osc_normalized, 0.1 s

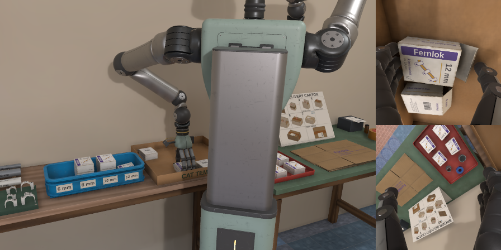R 536 -161 1293, 0 0 -100, 0 100 0, 126, tips 0 -75 145, 23 74 147, 0 74 147, -23 74 147. L 334 281 832, -8 -6 -99, 82 57 -10, 115, tips 0 68 145, 23 -65 147, 0 -66 146, -23 -66 147. Base. Camera -1098 -35 1488, 93 19 -30, 21 -98 2

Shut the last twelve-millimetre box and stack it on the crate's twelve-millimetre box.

[0.000, 0.000, 0.000, 0.000, 0.000, 0.000, -1.00, 0.000, 0.000, 0.000, 0.000, 0.000, 0.000, 0.000, 0.000, 0.000, 0.000, 0.000, 0.000, -0.005, -0.002, 0.003, 0.001, -0.008, 0.000, -0.61, 0.000, -0.023, 0.000, 0.000, 0.020, 0.000, 0.000, 0.021, 0.000, 0.000, 0.024, 0.001, 0.000, 0.000, 0.000]
